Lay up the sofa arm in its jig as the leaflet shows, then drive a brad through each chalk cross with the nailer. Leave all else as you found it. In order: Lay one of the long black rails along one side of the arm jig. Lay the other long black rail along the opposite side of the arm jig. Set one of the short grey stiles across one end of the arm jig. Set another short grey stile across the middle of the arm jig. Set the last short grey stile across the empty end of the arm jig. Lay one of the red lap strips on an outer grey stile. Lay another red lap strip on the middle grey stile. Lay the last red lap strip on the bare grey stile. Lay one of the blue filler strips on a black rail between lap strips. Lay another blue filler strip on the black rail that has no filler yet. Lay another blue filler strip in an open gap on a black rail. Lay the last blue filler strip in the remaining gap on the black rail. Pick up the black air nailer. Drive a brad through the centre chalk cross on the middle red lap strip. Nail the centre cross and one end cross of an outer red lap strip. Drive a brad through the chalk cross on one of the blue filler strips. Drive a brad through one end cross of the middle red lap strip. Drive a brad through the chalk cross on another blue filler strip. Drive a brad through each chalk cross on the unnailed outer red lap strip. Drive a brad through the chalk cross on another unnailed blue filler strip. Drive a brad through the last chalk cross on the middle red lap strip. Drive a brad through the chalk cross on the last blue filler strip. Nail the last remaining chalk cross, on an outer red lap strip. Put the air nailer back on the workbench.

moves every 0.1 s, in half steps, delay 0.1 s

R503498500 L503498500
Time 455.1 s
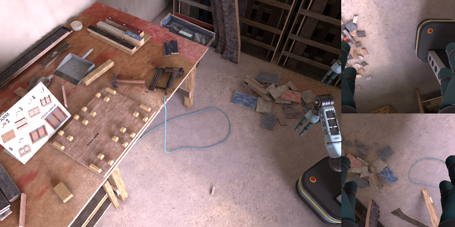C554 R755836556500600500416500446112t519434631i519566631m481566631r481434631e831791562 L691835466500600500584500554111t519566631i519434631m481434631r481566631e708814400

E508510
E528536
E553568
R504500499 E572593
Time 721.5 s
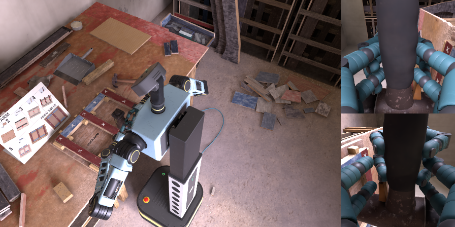C554 R443840474449519416490402484059t518463631i519537631m481537631r481463631e546833534 L446839470550499587501600501033t519525630i519476630m481478630r481525630e423821348

hold
R502508499 L502502499501502502500
R502516499 L502510499
R503518498 L502516499499502498500
R503516498 L502516499496500493500
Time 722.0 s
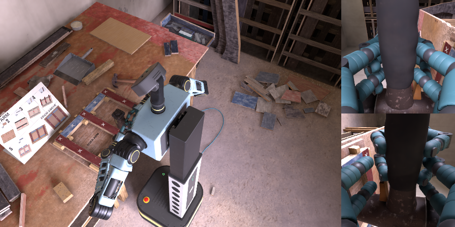C554 R443842474449519416490402484059t518463631i519537631m481537631r481463631e546833533 L446840470551499586501600500033t519525630i519476630m481478630r481525630e423822349

R505512497 L502516499493500488500
R505510497 L502518499492500486500
L502514499493500488500
R502504499 L502510499
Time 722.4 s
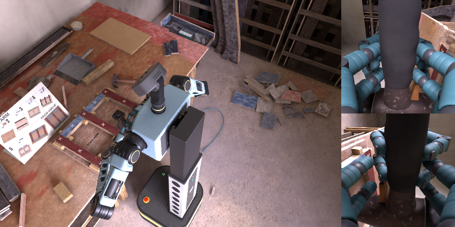C554 R443844474449519416490402484059t518463631i519537631m481537631r481463631e547834533 L446842470551499586506600498033t518525630i519476630m481476630r481522629e424823349

hold
R500500500t500506499i500494500m500494499r500506500
Rt500512499i500488500m500488499r500512500
Rt500512500i500488500m500488500r500512500
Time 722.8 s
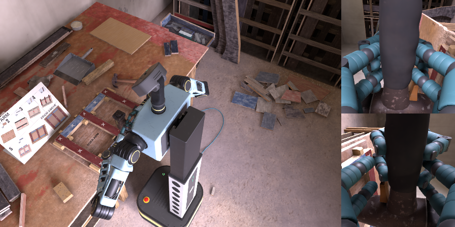C554 R443844473449519416490402484049t518469631i519533631m481533631r481467631e547834533 L446843470551498586506600498033t518525630i519476630m481476630r481522629e424823349

Rt500504500i500495500m500496500r500501500
Rt500505498i500487497m500487497r500514497
Rt500516493i500468488m500468488r500534488
Rt500528487i500452474m500453474r500550474
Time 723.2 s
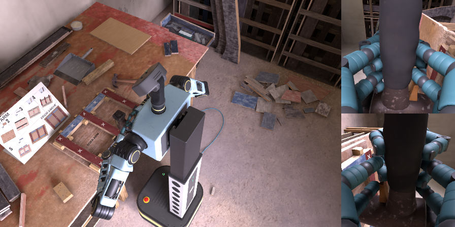C554 R443844473449519416490402484035t518479629i519529631m481528631r481470631e547834533 L446843470551499586506600498033t518525630i519476630m481476630r481522629e424824349

Rt500526487i500451471m500451471r500550471 Lr500454468
Rt500519492i500461482m500461482r500537483 L496502500
R498496504t500506498i500486496m500486496r500513496 L497494499498500501500
R498490504t500498500i500501500m500501500r500498500 L497484499501500506500
R498478504t500496500i500503500m500504500r500496500 L497470499505500509500
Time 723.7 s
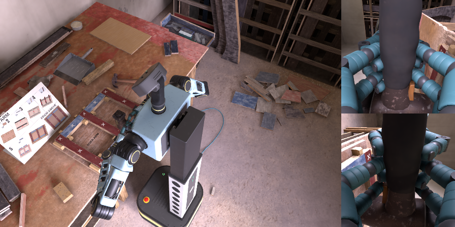C554 R443844473449519416490402484034t518479628i519529631m481528630r481471630e546834533 L446842470551499586505600498033t518525630i519476630m481476630r481523630e424823349

R498468501t500494501i500504500m500504500r500498500 L498460497505500509500
R493468488t500487502i500508500m500508500r500495500 L493460485504500507500
R485472472t500489502i500509500r500495500 L487466471
R470482443t500492501i500505500m500504500 L470478443e509444461
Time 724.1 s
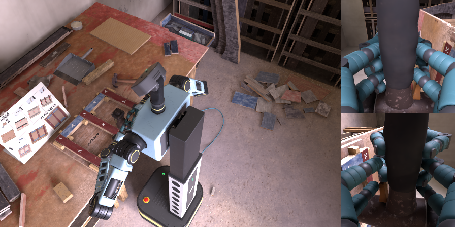C554 R442839473449519416490402484051t518469630i519536631m481535631r481464631e544834534 L445837469551500586500600500033t519525630i519476630m481478630r481524630e422819347

R454490418t500496501i500499500r500499500 L454486418e526432451
R444496401i500498500r500501500 L444490401e546434448
R441498396 L442494397e565452453
R451506413 L454504413e568482470
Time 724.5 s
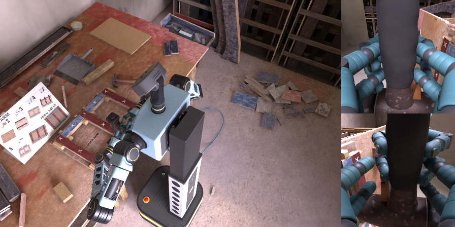C554 R434838460449519416490402484059t518463631i519538631m481538631r481462631e532843528 L437836456551500586500600500033t519525630i519476630m481478630r481524630e428808338

R466516437 L469512437e561504484
R482516464 L484512466e539514495
L493506485
hold
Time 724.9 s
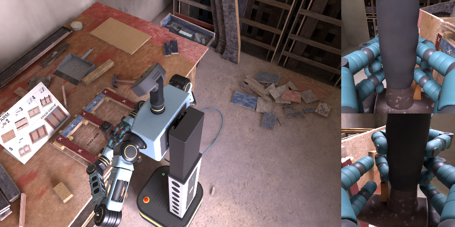C554 R428840450449519416490402484059t518463631i519538631m481538631r481463631e526847523 L431838446551499586500600500033t519525630i519476630m481478630r481525630e436809336

hold
hold
L504496500
hold
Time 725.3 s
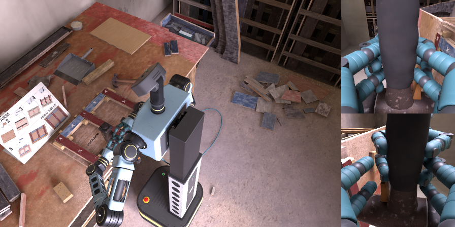C554 R428840450449519416490402484059t518463631i519538631m481538631r481463631e526847523 L431838446551499586500600501033t519525630i519476630m481478630r481525630e436809336

hold
R506498501 L506496501
L507496503
hold
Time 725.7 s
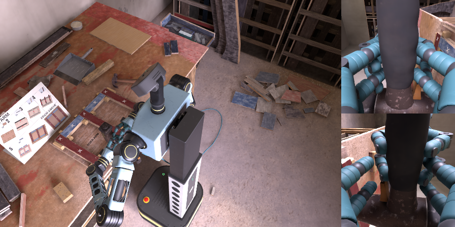C554 R428840450449519416490402484059t518463631i519538631m481538631r481463631e526847523 L431838446551499586500600501033t519525630i519476630m481478630r481525630e436809336

hold
hold
hold
R503508501 L502504499503500501500
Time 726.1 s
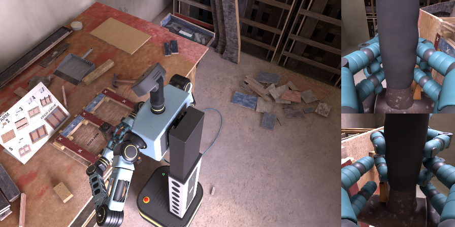C554 R428840450449519416490402484059t518463631i519538631m481538631r481463631e526847523 L431838446551499586500600501033t519525630i519476630m481478630r481525630e436809336

R503516501 L502512499502500499500e513518506
R503518501 L502516499500500496500e516522507
R504514500 L502516499496500493500e516522507
R504512500 L503516501493500488500e510518505
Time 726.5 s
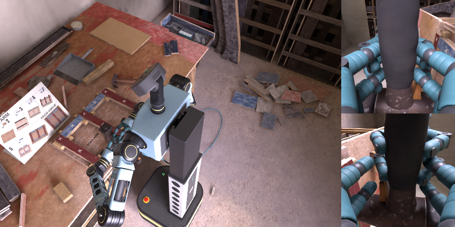C554 R428843450449519416490402484059t518463631i519538631m481538631r481463631e527847523 L431841446551498586503600501033t519525630i519476630m481478630r481524630e438812337

R504510500 L503518501492498486500e509516506
L501514502493500488500e505510504
hold
hold
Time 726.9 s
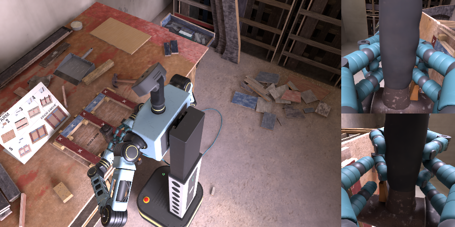C554 R429844450449519416490402484059t518463631i519538631m481538631r481463631e527847522 L432842446550498586507600498032t518525630i519476630m481476630r481522630e440815338

Rt500506500i500494500m500494500r500506500 L498506501
Rt500512500i500488500m500488500r500512500
Rt500512500i500488500m500488500r500512500
Rt500504500i500495500r500501500
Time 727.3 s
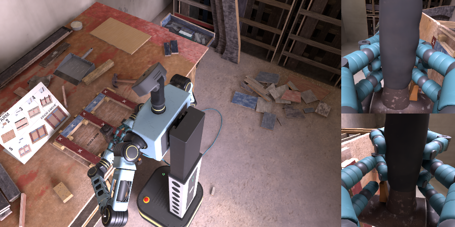C554 R429844450449519416490402484045t518471631i519532631m481531631r481467631e527847522 L432843446551498586507600499033t518525630i519476630m481476630r481522629e440815338

Rt500505498i500487497m500488497r500514497
Rt500516494i500468489m500470490r500534489
Rt500528487i500452475m500454476r500550475
Rt500527486i500450470m500452471r500551471 Lr500454469
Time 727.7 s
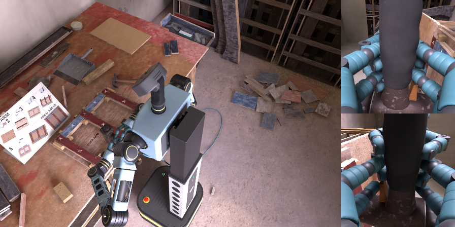C554 R429844449449519416490402484034t518479629i519529631m481528631r481472631e527847522 L432843446551498586507600499033t518525630i519476630m481476630r481522629e440815338

R499502503t500520491i500460481m500461481r500537482
R499496503t500506498i500485496m500486496r500513496 L498496501498498501500e512504500
R498490504t500498501i500501500m500501500r500498500 L498484501501498506500e524510501
R498478504t500496501i500504500m500504500r500496500 L498470501505500509500
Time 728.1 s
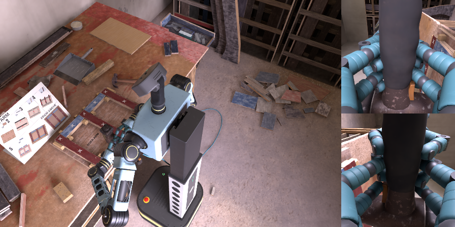C554 R428843449449519416490402484035t518479629i519530631m481529630r481468631e527847522 L432842446550498587505600499033t518525630i519476630m481477630r481523630e442816338

R498468501t500494501i500504500m500504500r500498500 L499460498505500509500
R492466491t500487501i500508500m500509500r500495500 L493460488e522498498
R486472473t500488501m500507500r500494500 L486464473e535502500
R471482445t500491501i500504500m500503500r500496500 L471476445502500503500e555516506
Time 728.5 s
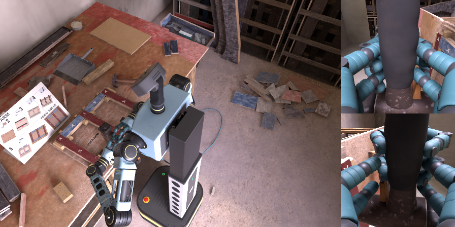C554 R427839448449519416490402484054t518467630i519537631m481537631r481463631e524848522 L430837444550498587501600501033t519525630i519476630m481478630r481524630e446816338

R455490419i500499500r500499500 L456486421e566530516
R445496402i500499500r500501500 L445492402e565542526
R442500397i500499500 L442496397e553548533
R452508414 L452506414e528538527
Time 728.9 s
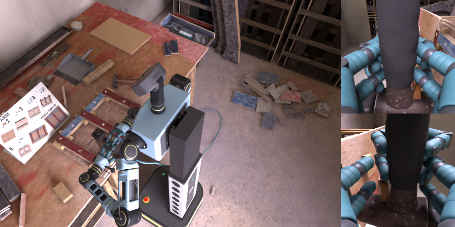C554 R418838434449519416490402484058t518464631i519538631m481537631r481462631e512852511 L421836430550499587501600501032t519525630i519476630m481478630r481525630e456821340

R467516438r500501500 L468512440e509524518
R484514466 L483510468
L494504487
hold
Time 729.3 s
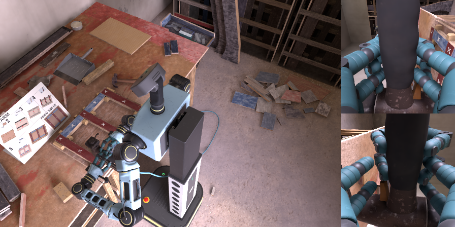C554 R413840426449519416490402484058t518464631i519538631m481537631r481462631e507852505 L417838422550499587501600501032t519525630i519476630m481478630r481525630e457824343

hold
hold
hold
hold
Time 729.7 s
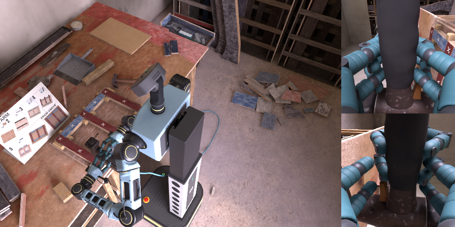C554 R413840426449519416490402483058t518464631i519538631m481537631r481462631e507852505 L416838422550498587501600501032t519525630i519476630m481478630r481525630e457824343

hold
hold
hold
L503494501
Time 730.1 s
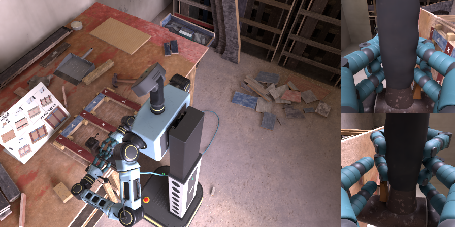C554 R413840426449519416490402483058t518464631i519538631m481537631r481462631e507852505 L416838422550498587501600501032t519525630i519476630m481478630r481525630e457824343

hold
hold
hold
hold
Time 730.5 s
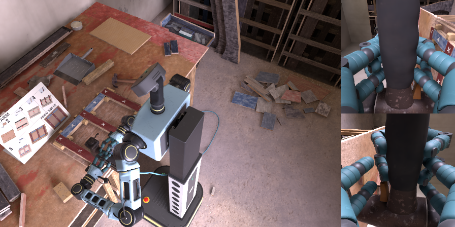C554 R413840426449519416490402483058t518464631i519538631m481537631r481462631e507852505 L416838422550498587501600501032t519525630i519476630m481478630r481525630e457824343

hold
hold
hold
hold
